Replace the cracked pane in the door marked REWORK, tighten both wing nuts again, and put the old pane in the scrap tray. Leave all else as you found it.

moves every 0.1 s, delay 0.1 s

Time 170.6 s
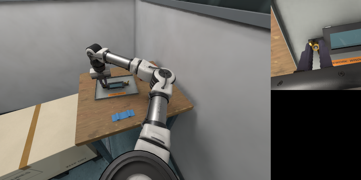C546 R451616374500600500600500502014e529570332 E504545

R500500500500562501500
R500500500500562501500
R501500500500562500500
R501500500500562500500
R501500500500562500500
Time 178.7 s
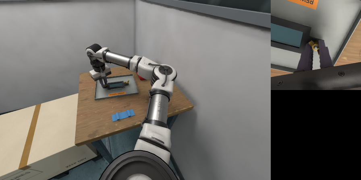C546 R451617374500600500412500452014e530564331 E504545

R500500499500560500500
R500500500500559500500e499497500
R500500500500559500500
R500500500500558501500
R500500500500551501500
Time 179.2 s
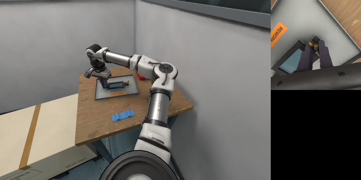C546 R451617374500600500416500554014e529562330 E504545

R500500500500543501500
R500500500500534501500
R499500500500527501500
R499500500500521500500
R499500500500516500500
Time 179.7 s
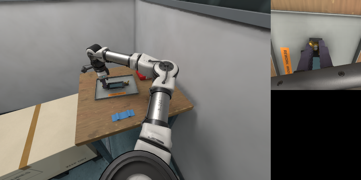C546 R451617374500600500460500591014e529559330 E504545

R500500500500509500500
hold
R500500500500502500500
hold
hold
R500500500500501500522
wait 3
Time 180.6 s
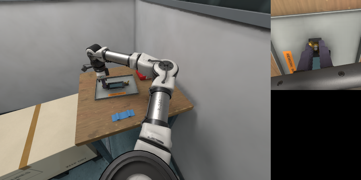C546 R451617374500600500467500594014e529559330 E504545

hold
hold
hold
hold
R500497500
R500493500
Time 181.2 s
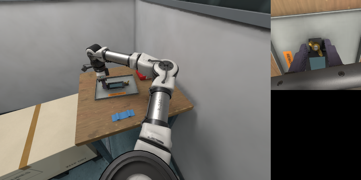C546 R451617374500600500467500594036e529559330 E504545

R500487500
R500480500500500501540
R500468498500500501540
R501458495500500500540
R504457485500500500540
